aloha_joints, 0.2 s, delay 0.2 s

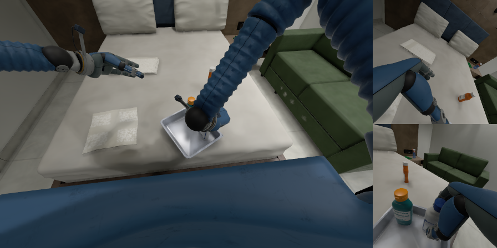R joints 113 6 39 129 65 79 17, 518 -165 138, 28 11 -95, 42 -91 2, 76, tips 27 24 198, 37 126 200, 7 125 200, -22 126 194. L joints 113 51 48 105 66 12 -57, 766 172 320, 11 -85 -52, -90 -30 31, 154, tips 26 17 196, 37 -167 199, 7 -168 200, -22 -169 194. Torso joints 130. Camera 93 -6 734, 58 -7 -81, -12 -99 0
[1.975, 0.886, 0.830, 1.827, 1.148, 0.212, -1.002, 1.00, 0.026, 0.017, 0.196, 0.037, -0.167, 0.199, 0.007, -0.168, 0.200, -0.022, -0.169, 0.194, 1.968, 0.106, 0.676, 2.259, 1.134, 1.385, 0.292, 0.49, 0.027, 0.024, 0.198, 0.037, 0.126, 0.200, 0.007, 0.125, 0.200, -0.022, 0.126, 0.194, 0.130]

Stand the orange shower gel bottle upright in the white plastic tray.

[1.977, 0.886, 0.828, 1.828, 1.150, 0.212, -1.003, 1.00, 0.026, 0.017, 0.196, 0.037, -0.167, 0.199, 0.007, -0.168, 0.200, -0.022, -0.169, 0.194, 2.134, 0.199, 0.734, 2.330, 1.233, 1.378, 0.165, 0.86, 0.027, -0.005, 0.199, 0.037, 0.154, 0.200, 0.007, 0.157, 0.200, -0.022, 0.156, 0.193, 0.129]
